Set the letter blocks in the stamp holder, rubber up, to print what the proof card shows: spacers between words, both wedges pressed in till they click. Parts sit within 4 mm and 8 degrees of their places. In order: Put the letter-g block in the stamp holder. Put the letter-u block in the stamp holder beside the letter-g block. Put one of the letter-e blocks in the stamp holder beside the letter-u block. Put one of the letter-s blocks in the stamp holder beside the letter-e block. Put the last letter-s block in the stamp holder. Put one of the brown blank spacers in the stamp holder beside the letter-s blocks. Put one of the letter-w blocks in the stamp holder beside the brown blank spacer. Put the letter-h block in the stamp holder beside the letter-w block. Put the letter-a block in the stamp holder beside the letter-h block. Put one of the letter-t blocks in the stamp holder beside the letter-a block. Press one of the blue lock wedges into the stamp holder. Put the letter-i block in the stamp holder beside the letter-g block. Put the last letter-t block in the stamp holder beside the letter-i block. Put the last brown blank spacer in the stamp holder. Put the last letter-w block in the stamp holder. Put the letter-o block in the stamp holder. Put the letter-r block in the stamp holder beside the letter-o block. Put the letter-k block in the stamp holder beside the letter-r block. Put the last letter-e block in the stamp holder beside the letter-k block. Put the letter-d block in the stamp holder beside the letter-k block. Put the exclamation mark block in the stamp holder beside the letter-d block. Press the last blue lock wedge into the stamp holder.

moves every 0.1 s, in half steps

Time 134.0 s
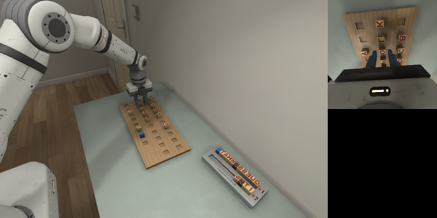C540 R475630411500600499590500544032e439521342

hold
hold
hold
R500514500
R500526500500502500496
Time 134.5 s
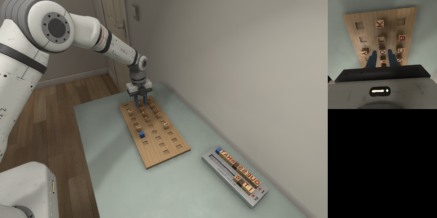C540 R475631410500600500590500544032e439521342

R500532500
R500524500
R501514498
hold
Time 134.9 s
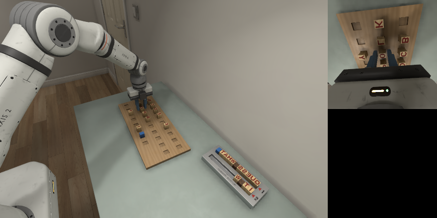C540 R475636410500600499590500544028e440524344

R500500500
R498500499500500500484
hold
hold
